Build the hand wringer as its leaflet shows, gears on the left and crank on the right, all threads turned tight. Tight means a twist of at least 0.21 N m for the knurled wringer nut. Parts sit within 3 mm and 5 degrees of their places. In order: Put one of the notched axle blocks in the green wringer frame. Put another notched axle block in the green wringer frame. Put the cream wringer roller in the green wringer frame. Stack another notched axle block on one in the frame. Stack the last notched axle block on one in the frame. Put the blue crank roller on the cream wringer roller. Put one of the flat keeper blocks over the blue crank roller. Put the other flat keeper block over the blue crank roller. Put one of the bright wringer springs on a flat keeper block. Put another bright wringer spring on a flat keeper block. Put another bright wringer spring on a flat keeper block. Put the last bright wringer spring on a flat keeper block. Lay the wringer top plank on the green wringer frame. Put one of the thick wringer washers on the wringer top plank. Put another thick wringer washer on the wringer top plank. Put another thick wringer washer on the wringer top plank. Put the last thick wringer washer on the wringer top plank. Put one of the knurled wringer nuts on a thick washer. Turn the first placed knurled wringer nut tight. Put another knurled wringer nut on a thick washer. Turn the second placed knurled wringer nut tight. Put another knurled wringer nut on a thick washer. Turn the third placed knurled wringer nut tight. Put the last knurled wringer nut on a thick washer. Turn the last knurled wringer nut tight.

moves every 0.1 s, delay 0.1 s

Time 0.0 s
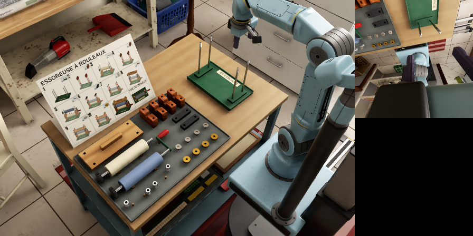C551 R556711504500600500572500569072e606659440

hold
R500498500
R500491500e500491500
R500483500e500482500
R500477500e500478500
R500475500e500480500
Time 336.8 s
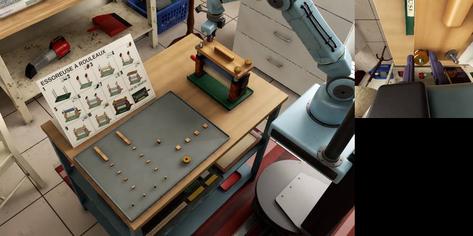C551 R540744559500600500445500417028e585654503

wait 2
R499500499
hold
R500500500
R501497501
R501487501
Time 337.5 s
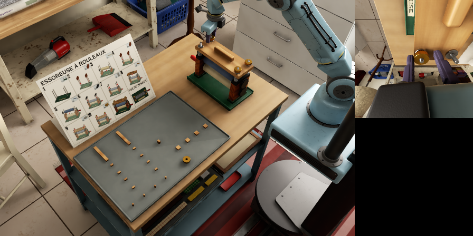C551 R540744559500600500444500417038e585654503

R500476499500498500500
R498471491500493500500
R496475481500487500500
R493486469500478500500
R490497459500471500500
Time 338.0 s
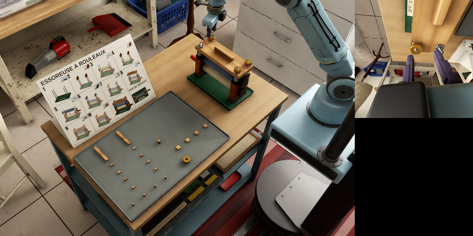C551 R539732555500600500454500411038e590649499

R488508454500468500500
R488514452500466500500
R489518451500465500500
R489518452500466500500
R489519452500466499500
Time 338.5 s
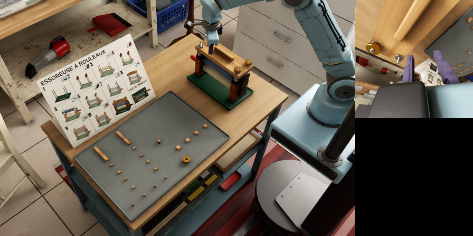C551 R533737531500600500513500401038e592644491

R488519452500466499500
R488519452500465500500
R489518451499465500500e493504493
R489518451499466500500e491506493
R489519452500466500500e488508490
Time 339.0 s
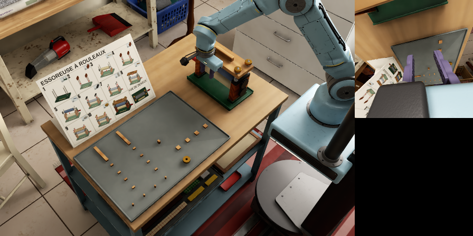C551 R527747504500600500571500430038e589646485

R488519451500465500500
R488518452500466500500
R489519453500466500500
R489519451500466500500
R488519451500466500500
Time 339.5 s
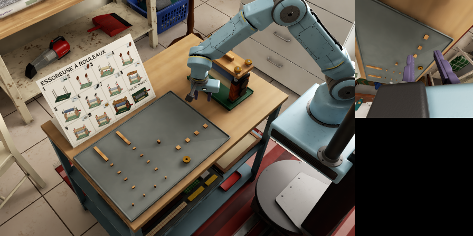C551 R521757478501600500599500488038e581652479

R488519451499465500500
R488518452499465500500
R489519452500466500500
R489520451500466501500
R489520451500466501500
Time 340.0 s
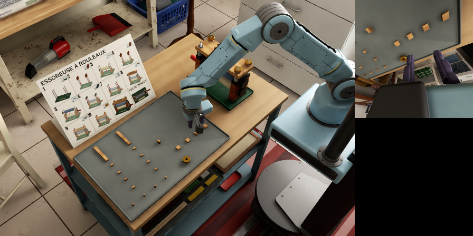C551 R514767451501600500586499551038e572662470

R489521456500468500500
R490523459500470500500
R493521470500479500500
R496516482499488500500
R498509493499494501500
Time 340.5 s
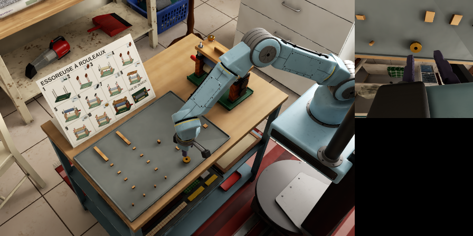C551 R509779429501600501545499589038e564677459

R500506499
hold
R500501500
hold
hold
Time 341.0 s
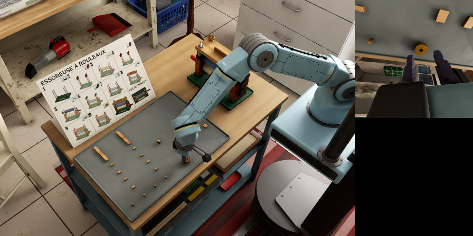C551 R508782427500600500540500591038e563679459

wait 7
R500510500
R500518500
R500519500
R501514501e495510502
R501509501
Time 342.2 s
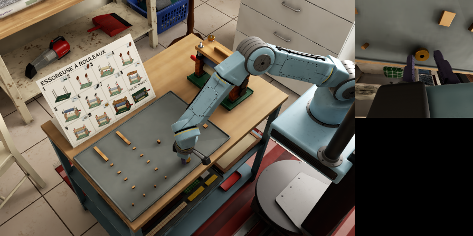C551 R508788427500600500540500591038e561683458

R500505502
R500501501
R500500501500500500462
hold
hold
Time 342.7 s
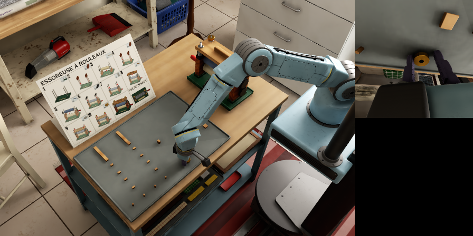C551 R508791427500600500540500591037e560684459

hold
hold
hold
hold
hold
R501490504500498500500
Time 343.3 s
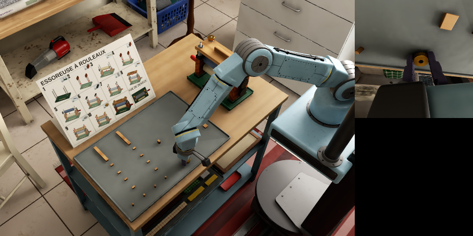C551 R508791427500600500540500591026e560684459

R502479510500494500500
R505472522500486500500
R506471534500479500500
R507472543500474500500
R509476545500473499500
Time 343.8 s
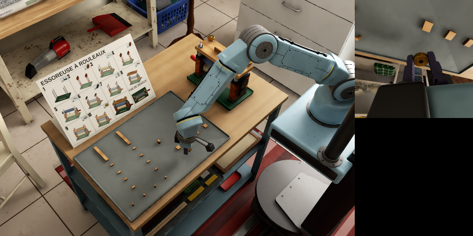C551 R510780437500600500522500598026e564675468

R509478546500472499500
R508478547500471500500
R509479547500472500500
R509480545500472500500
R508479546500472500500
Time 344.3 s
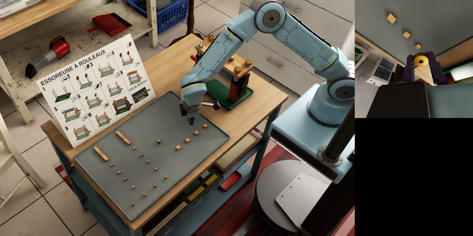C551 R515767462500600500469500595026e572664489

R508479546500472500500
R509479546500472500500
R509479547500471500500
R508478548500471500500
R508479546500472500500
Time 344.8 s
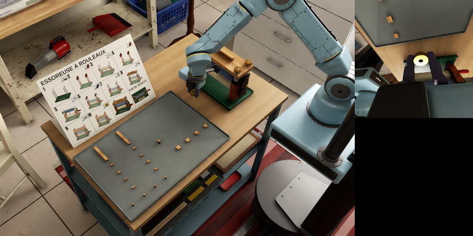C551 R520756488500600500424500565026e583657508

R508479546500472500500
R509479547500471500500e524497529
R509479546500471500500
R509479546500472500500
R508479547500471500500
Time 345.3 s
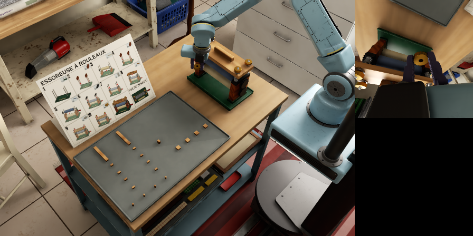C551 R525744513500600500401500517026e596655523

R508480547500471500500
R508483545500472500500
R508486542500474500500
R506494533500480500500
R504501521500487500500
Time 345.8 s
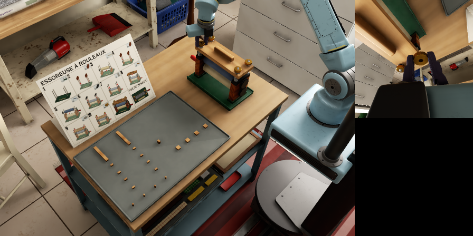C551 R529734538500600500406500465026e606655533

R502504509500493500500
R500504503
hold
hold
hold
